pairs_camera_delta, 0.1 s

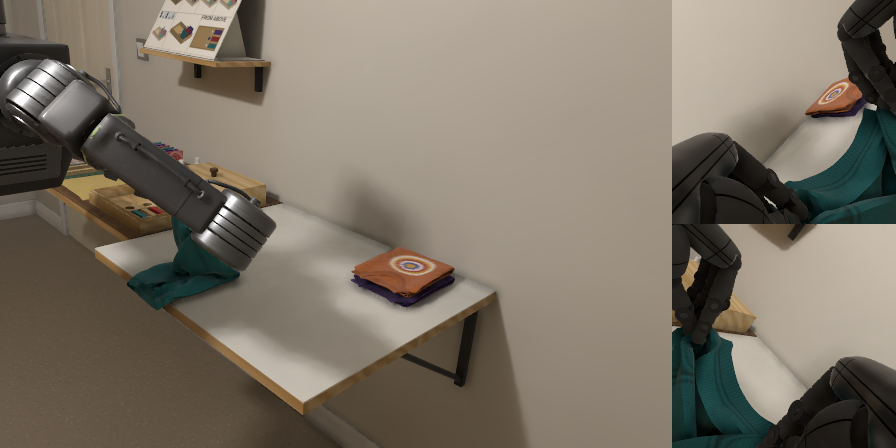R -292 -2 1214, -4 75 66, 34 -61 71, 0, tips 10 45 101, 19 34 103, 0 46 109, -11 38 102, -23 40 92. L -378 -40 1299, 29 88 36, -90 39 -22, 0, tips 12 -42 102, 20 -47 107, 3 -41 105, -11 -38 102, -23 -40 91. Base. Camera 1385, 7 -93 -35

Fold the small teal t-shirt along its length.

R: position x=-16 y=+25 z=-8 rotation rx=+5.3 ry=+1.1 rz=-2.6 thumb thumb_x=+4 thumb_y=+10 thumb_z=-5 index index_x=-3 index_y=-5 index_z=-3 middle middle_x=+4 middle_y=-14 middle_z=-7 little little_x=+0 little_y=+0 little_z=+0 | L: position x=-17 y=+25 z=-7 rotation rx=+2.8 ry=+2.1 rz=-4.9 thumb thumb_x=+6 thumb_y=-31 thumb_z=-22 index index_x=-5 index_y=+30 index_z=-16 middle middle_x=+2 middle_y=+11 middle_z=-7 ring ring_x=+0 ring_y=+0 ring_z=+0 little little_x=+0 little_y=+0 little_z=+0 | base forward=+0 left=+0 turn_left=+0.0
